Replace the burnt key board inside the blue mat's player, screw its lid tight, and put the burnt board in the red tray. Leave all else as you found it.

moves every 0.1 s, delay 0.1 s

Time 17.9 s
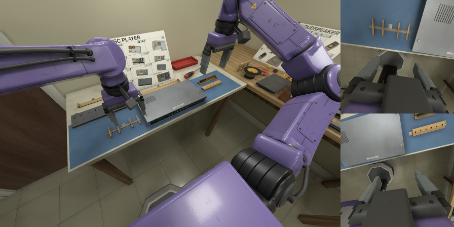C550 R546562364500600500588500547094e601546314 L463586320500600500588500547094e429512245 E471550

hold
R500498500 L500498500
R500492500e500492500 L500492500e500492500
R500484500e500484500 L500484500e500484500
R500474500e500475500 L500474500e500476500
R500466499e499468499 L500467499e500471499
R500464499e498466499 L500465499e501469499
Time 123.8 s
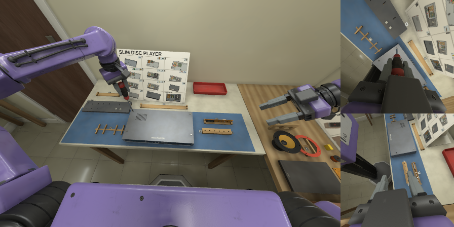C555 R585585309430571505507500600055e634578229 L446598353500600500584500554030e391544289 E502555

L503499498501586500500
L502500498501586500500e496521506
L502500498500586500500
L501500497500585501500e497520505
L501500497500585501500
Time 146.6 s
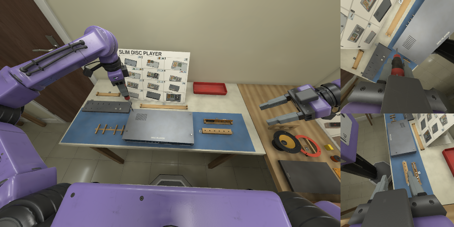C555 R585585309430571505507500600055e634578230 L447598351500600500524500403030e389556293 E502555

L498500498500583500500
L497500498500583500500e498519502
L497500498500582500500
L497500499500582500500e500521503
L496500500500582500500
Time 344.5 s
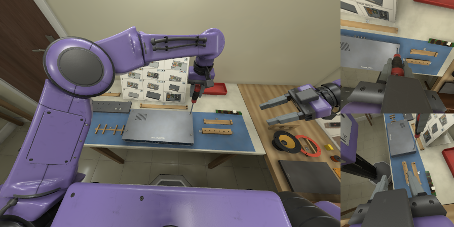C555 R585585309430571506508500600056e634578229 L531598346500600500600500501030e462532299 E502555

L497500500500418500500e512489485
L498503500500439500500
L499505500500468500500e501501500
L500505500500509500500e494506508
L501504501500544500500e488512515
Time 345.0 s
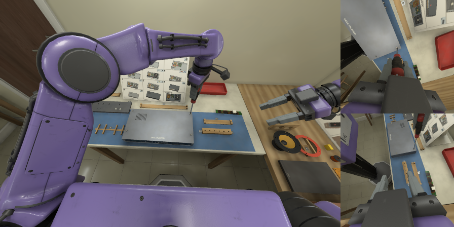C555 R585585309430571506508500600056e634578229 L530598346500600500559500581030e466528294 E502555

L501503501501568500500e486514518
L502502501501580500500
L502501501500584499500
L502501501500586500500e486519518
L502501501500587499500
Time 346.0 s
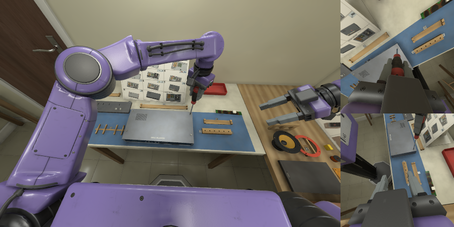C555 R585585309430571506508500600056e634578229 L531599346500600500568500427030e458540305 E502555

L500501499501587499500e490526514
L499501499500587499500
L499501499500587499500e492528512
L499501500500587499500
L499501500500587499500e495529510
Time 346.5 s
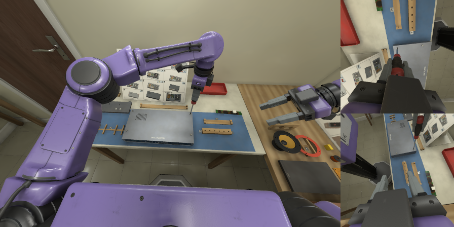C555 R585585309430571506508500600056e634578229 L531599345499600500464500407030e455548310 E502555

L498501500500587499500
L498501501500586499500e496530508
L498501501500586499500
L498501502500586499500e501531506
L499501502500582500500
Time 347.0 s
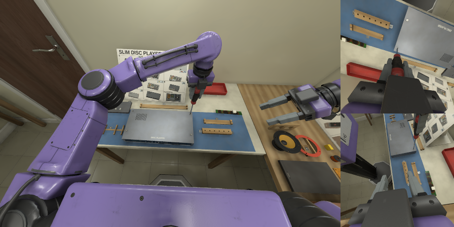C555 R585585309430571506508500600056e634578229 L530599345500600500400500503030e454558313 E502555

L499501501500561500500
L499501501500537500500
hold
hold
hold
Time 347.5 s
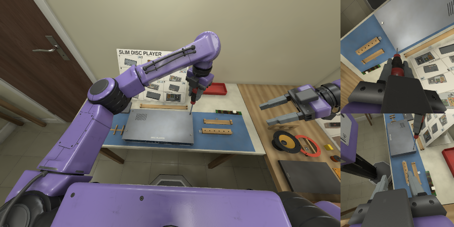C555 R585585309430571506508500600056e634578229 L530599345500600500429500571030e455565314 E502555

hold
L500498500
L500495500500496500500
L501494500500475500500e499491498
L501495499500451500500e499485498
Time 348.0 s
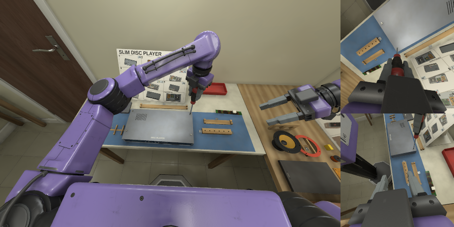C555 R585585309430571506508500600056e634578229 L530599345500600500429500571030e455565313 E502555

L501497499500430499500e498478498
L501499499500420500500
L501499500500416500500e498471494
L501499500500415500500
L502499500500414499500e501474493
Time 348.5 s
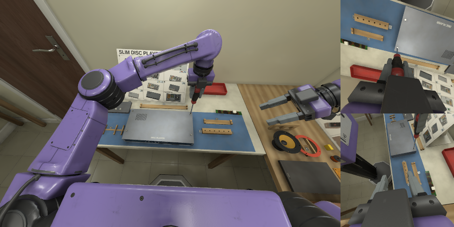C555 R585585309430571506508500600056e634578229 L530598345500600500401500488030e454557312 E502555

L502499500500414499500
L501499501500414499500e505476492
L501499502500414500500
L500499502499414500500e507477489
L500499502500414500500
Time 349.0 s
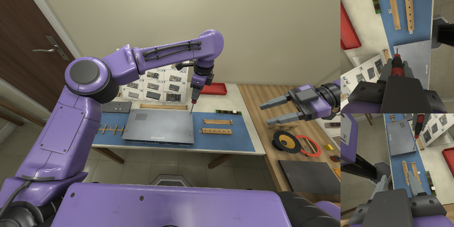C555 R585585309430571506508500600056e634578229 L531598345500600500457501409030e455547309 E502555

L500499502500415499500e507478488
L499499502500415500500
L499499502500415499500
L498499502500414499500e509479485
L498499501500414499500
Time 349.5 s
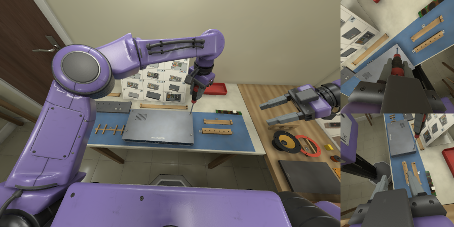C555 R585585309430571506508500600056e634578229 L531598346500600500571500430030e458538304 E502555

L498499501500414500500
L498499500499414500500e513484484
L498499500499414500500
L498499500500414499500
L498500500500419500500
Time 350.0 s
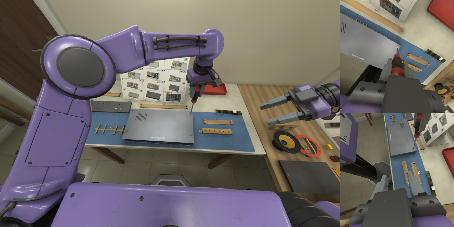C555 R585585309430571506508500600056e634578229 L530598346500600500594500534030e463531298 E502555

L498503500500440500500
L499505500500468500500e505497495
L500505500500508500500e496504505
L500504501501541500500e490508512
L501503501501564500500e487511515
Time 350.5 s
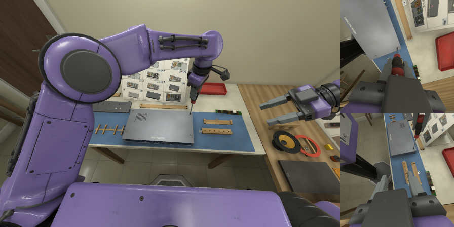C555 R585585309430571506508500600056e634578230 L530599346500600500563500577030e466528294 E502555

L501501501501574500500
L502501501500579500500
L502501501500580500500e486517518
L501501501500581500500
L501501500500581499500
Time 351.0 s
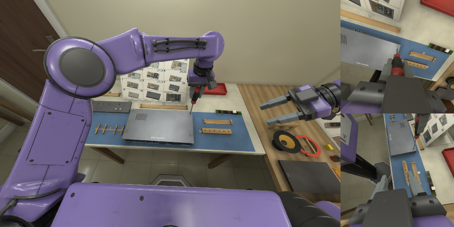C555 R585585309430571506508500600056e634578229 L531599346499600500600501493030e462532299 E502555

L501501500500581499500e487521517
L501501500500581499500
L501501500500581499500
L500501500500582499500e489523515
L500501499500582499500
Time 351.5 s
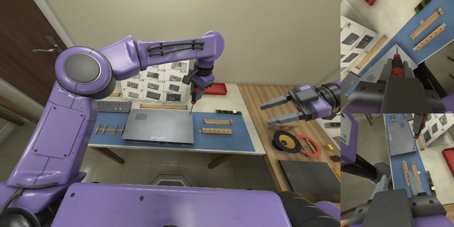C555 R585585309430571506508500600056e634578229 L531599346500600500544500410030e458539305 E502555

L500501499500582499500
L500501499500582499500e490525512
L499501499500582499500
L499502499500582499500e493529512
L499502500500579499500
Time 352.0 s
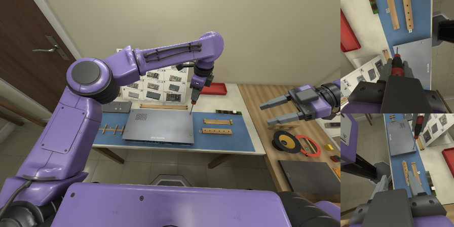C555 R585585309430571506508500600056e634578229 L531599345499600500444500417030e455547309 E502555

L499502500500560499500
hold
hold
hold
hold
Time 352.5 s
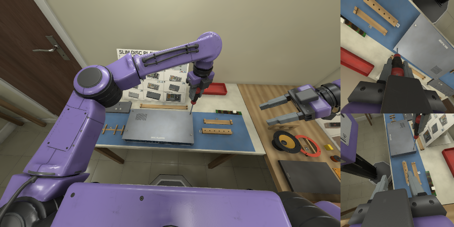C555 R585585309430571506508500600056e634578229 L530599345500600501408500462030e454553312 E502555

hold
L501500500500501499500
L500498500500498499500
L500492500500493499500
L497484500500488499500
L488478501500476499500e491483497
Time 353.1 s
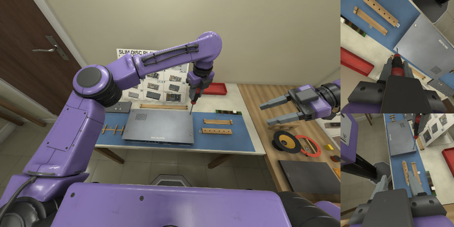C555 R585585309430571506508500600056e634578229 L530599345500600500409500460030e454553311 E502555

L477477501500464500500e480479496
L463483503499448500500e468475495
L452490505499435500500e459472493
L446495505499426500500e453471490
L442497505499422500500e453470486
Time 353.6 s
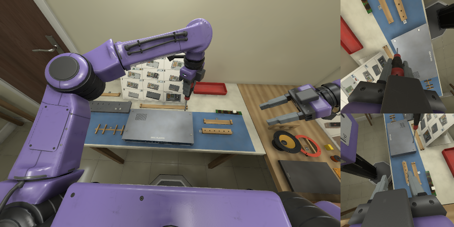C555 R585585309430571506508500600056e634578229 L520592346501600501445501417030e446545310 E502555

L441498504499420500500e455470482
L441498505499420500500e457471479
L441498505499419500500e461471476
L440498505499419500500e464472474
L440498505499420500500e467473472
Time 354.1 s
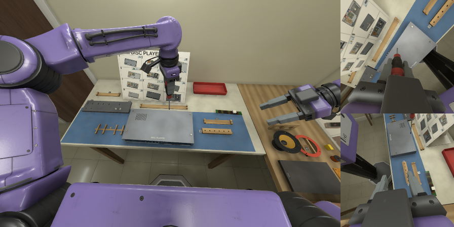C555 R585585309430571506508500600056e634578229 L500591348501600501534501406030e428534304 E502555

L440497504499420500500e470475471
L440497504499420500500e473477470
L440497504499420500500e476478469
L440498504500420500500e480479469
L440498504500420500500e484480469
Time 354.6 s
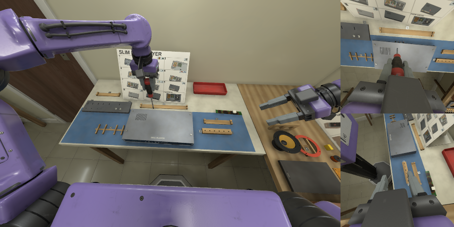C555 R585585309430571506508500600056e634578229 L475591350500600500600500494030e417525293 E502555

L440498503500420500500e487481470
L440498503500420500500e491482471
L443499503500424500500e495484474
L449501502499431500500e499486478
L461505502499448500500e501490486
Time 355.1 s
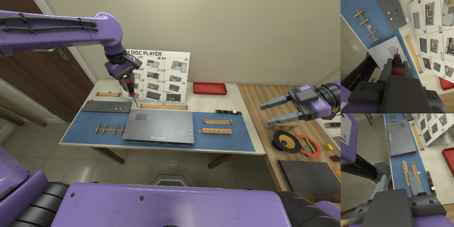C555 R585585309430571506508500600056e634578229 L453590352501600500556499583030e411518282 E502555

L474508501500465500500e501494492
L486509501500481501500e501498497
L493507500
L498505500
L499502500500499500500
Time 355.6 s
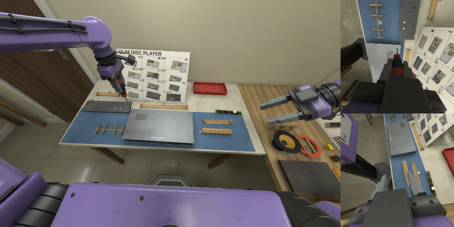C555 R585585309430571506508500600056e634578229 L444593352500600500519500598030e411515278 E502555

L500501500
hold
hold
L502505499
L504510499
L504513499
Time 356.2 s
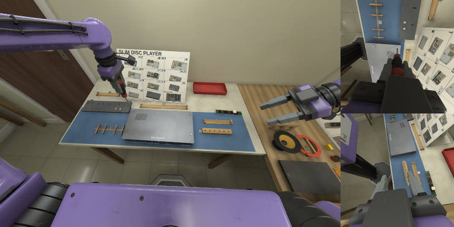C555 R585585309430571506508500600056e634578229 L445594352500600500519500598030e411515278 E502555

L503512499
L501510500
L500508500500504500500
L500506500500525500500e488509505
L501504501501549500500e478517507
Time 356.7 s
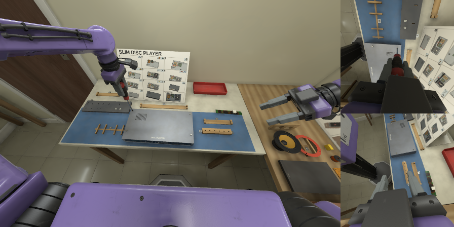C555 R585585309430571506508500600056e634578229 L446598352500600500521500598030e412516280 E502555

L501503501501569500500e470524509
L501503502500580499500
L500503502500584499500e470530510
L501503501500586499500
L501503501500586499500e474532510
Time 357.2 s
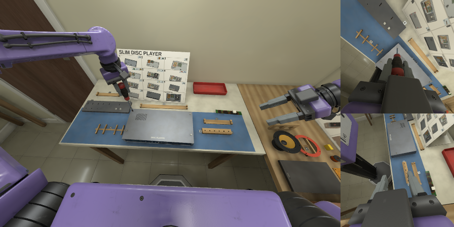C555 R585585309430571506508500600056e634578229 L446598352500600500589500545030e403523283 E502555

L501503500500586499500
L501503500500586499500
L501503500500586499500e481530508
L501503500500587499500
L501503499500587499500
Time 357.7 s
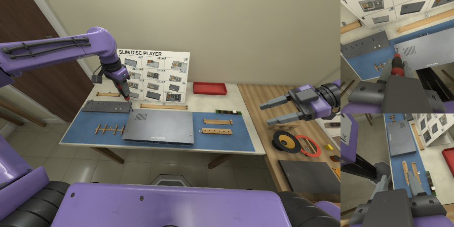C555 R585585309430571506508500600056e634578230 L447598352499600500579500439030e396534286 E502555

L500503499500586499500e486528506
L500503499500586499500
L500503499500586499500
L499503499500587499500e490525505
L499503499500587499500
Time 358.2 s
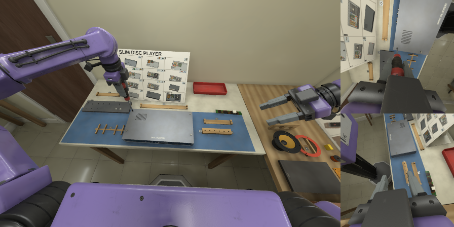C555 R585585309430571506508500600056e634578229 L447598352499600500480500402030e391543289 E502555

L499503499500587499500
L498503500500586499500e493524504
L499503500500586499500
L498503500500586499500
L498503500500582499500e495521503
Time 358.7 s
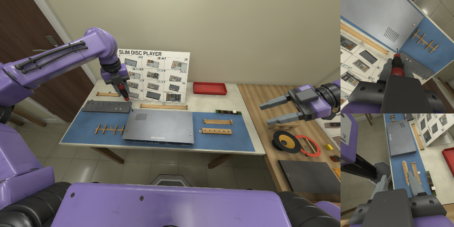C555 R585585309430571506508500600056e634578229 L446598351499600500403499476030e389551291 E502555

L499503500500562499500
hold
L500503500500517499500
hold
hold
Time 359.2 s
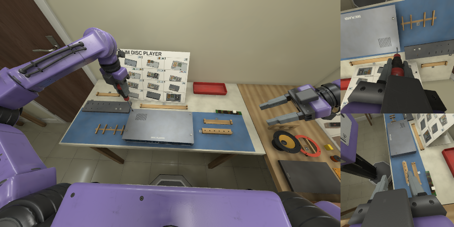C555 R585585309430571506508500600056e634578230 L446598351500600500408500539030e388556292 E502555

hold
hold
L500499501
L500496501500496499500
L501496500500475499500
L501496500500451500500e502489498
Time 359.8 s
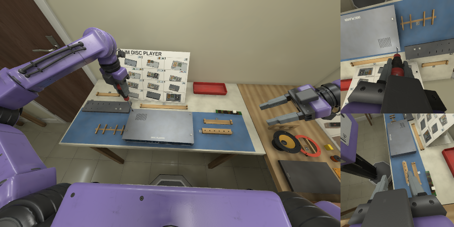C555 R585585309430571506508500600056e634578229 L446598351500600500408500540030e388556292 E502555

L502497499500431500500e503485497
L502498500500420500500
L502499500500417500500
L501499501500415500500e505479496
L501499501499415500500
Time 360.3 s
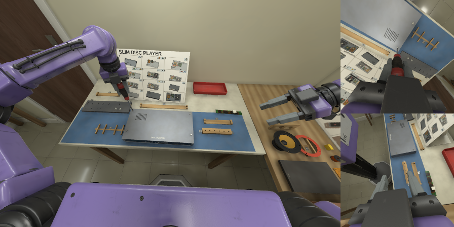C555 R585585309430571506508500600056e634578229 L446597351500600500408500462030e389550290 E502555

L501499501499414500500
L501499501500414500500e507479495
L500499502500414500500
L500499501500414500500
L499500501500415500500e510477493
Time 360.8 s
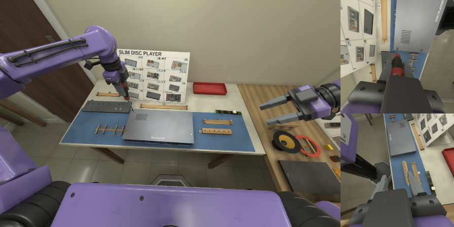C555 R585585309430571506508500600056e634578229 L447598352500600500494500400030e391542289 E502555

L499500501500415500500
L498500501500414500500e512477492
L498499501500414499500
L498499501500414500500
L498499501500414500500e519473491
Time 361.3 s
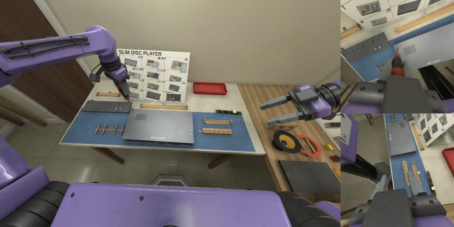C555 R585585309430571506508500600056e634578229 L447598352500600500587500451030e396533286 E502555

L498499500500414500500
L498499500500414500500e522473490
L498499499500415500500
L498499499500415500500e529473490
L499500499500419500500
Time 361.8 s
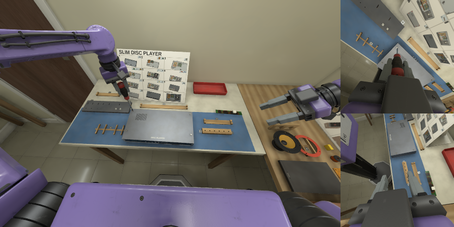C555 R585585309430571506508500600056e634578229 L446598352500600500582500558030e404522282 E502555

L499502499500439500500
L499505500500467500500
L499505500500509500500e494505502
L500504501500544500500e479516507
L500503501501568500500e469524509
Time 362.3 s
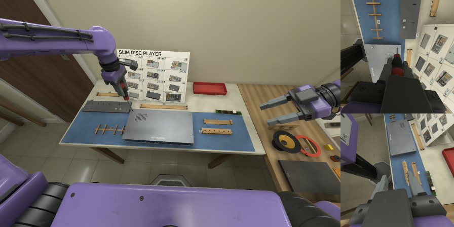C555 R585585309430571506508500600056e634578229 L446598352500600500525500597030e412516280 E502555

L501503502500580499500
L501503502500584499500e469530510
L501503501500586499500
L501503501500586499500e473532509
L501503501500587499500
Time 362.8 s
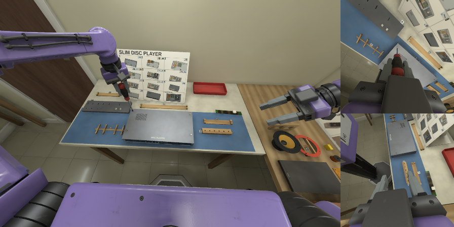C555 R585585309430571506508500600056e634578229 L446599352499600500594501535030e402525284 E502555

L501503500500587499500
L501503500500587499500e480531508
L501503500500587499500
L500503500500586499500
L500503500500586499500e486528506
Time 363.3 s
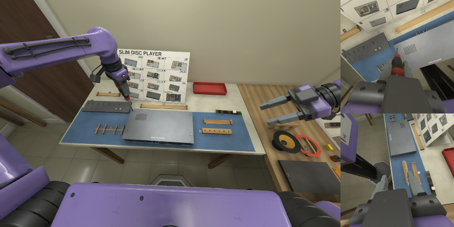C555 R585585309430571506508500600056e634578230 L447599352499600500572501430030e395535287 E502555

L500503499500587499500
L499502499500587499500
L499502499500587499500e489525504
L499502499500587499500
L499503499500587499500
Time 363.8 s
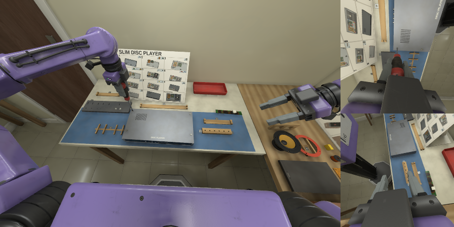C555 R585585309430571506508500600056e634578230 L447598352499600500469500405030e391544289 E502555

L498502500500587499500e492525504
L498502500500587499500
L498503500500587499500
L498503500500582499500
L499502500500562499500
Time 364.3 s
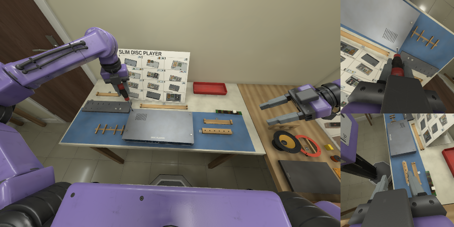C555 R585585309430571506508500600056e634578229 L446598351499600500401499487030e389552291 E502555

hold
hold
hold
L500502500500503499500
hold
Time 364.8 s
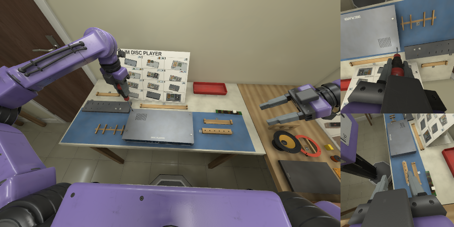C555 R585585309430571506508500600056e634578229 L446598351499600500408499540030e388555292 E502555

hold
hold
L500499500e499505501
L500496500500496499500e499502500
L500495500500475499500e500496499
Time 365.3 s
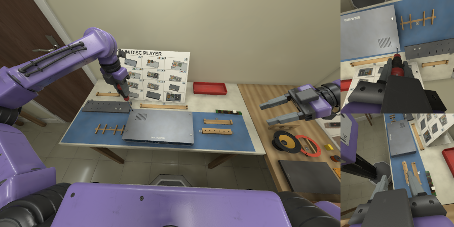C555 R585585309430571506508500600056e634578229 L446598351500600500409499541030e388555292 E502555

L501496500500451499500e501489497
L501497500500430499500e503482496
L502499500500420500500
L501499501500416500500e505478495
L501499501500415500500
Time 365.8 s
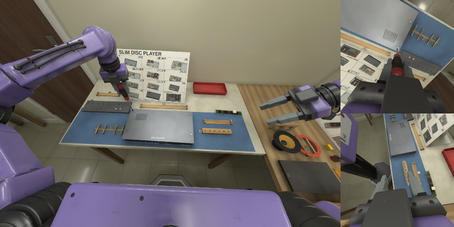C555 R585585309430571506508500600056e634578229 L446598351500600500404501472030e388552291 E502555

L501499501500415500500e506480496
L501499501499415500500
L501500501499415500500
L500500501499414500500e508479495
L499499501500414500500
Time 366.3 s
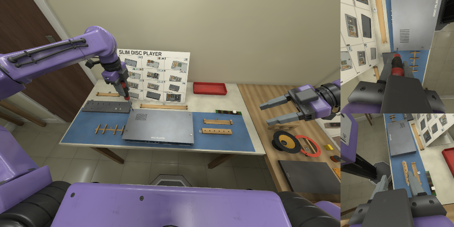C555 R585585309430571506508500600056e634578229 L447598352500600500483500402030e391543289 E502555

L499499501500414500500
L499499501500414500500e512476493
L499499501500414500500
L498499501500414500500e515476492
L498499501500415500500
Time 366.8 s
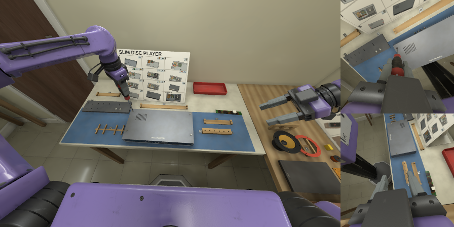C555 R585585309430571506508500600056e634578229 L447598352500600500582500442030e395534286 E502555

L498499501500415500500e519474491
L498499500500415500500
L498499500500414500500e524472490
L498499499500414500500
L498499499500414500500e530473489
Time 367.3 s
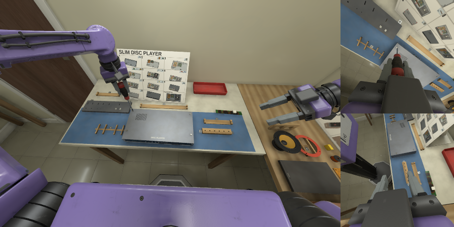C555 R585585309430571506508500600056e634578229 L446598352500600500588500548030e403524283 E502555

L499500499500418500500
L499503499500439500500
L499506500500468500500
L499506500500509500500e493505503
L500504501501544500500e478516507
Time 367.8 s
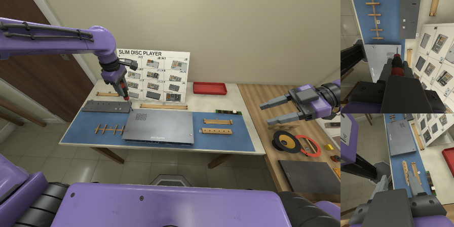C555 R585585309430571506508500600056e634578230 L446598352500600500523500597030e413515280 E502555

L500503501501568499500e468524509
L501503502500580499500
L501503502500585499500e468530510
L501503501500586499500
L501503501500587499500e472532510
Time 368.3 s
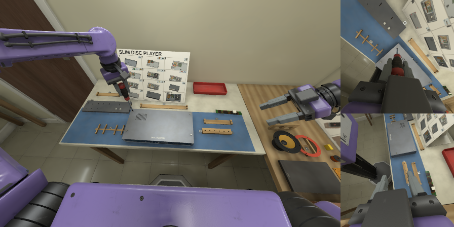C555 R585585309430571506508500600056e634578230 L446599352499600500584501555030e405522283 E502555

L501503501500587499500
L501503500500587499500e477532509
L501503500500587499500
L501502500500587499500
L500502500500587499500e484529507
